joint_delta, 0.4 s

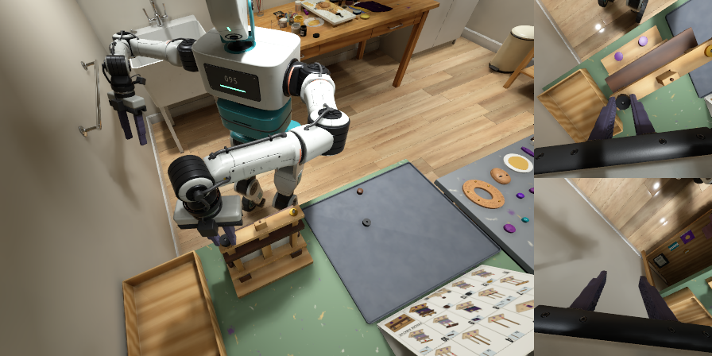R joints 94 86 -76 137 87 -89 51, 375 -330 265, 35 0 -94, 0 100 0, 66. L joints 107 29 -93 62 100 -102 63, 573 228 324, 0 0 -100, -49 87 0, 29. Torso joints 392. Base. Camera 715 474 906, -49 -33 -81, -47 88 -8

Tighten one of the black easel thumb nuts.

R501499501500501499501500 L494500510500492495013490 B500500500
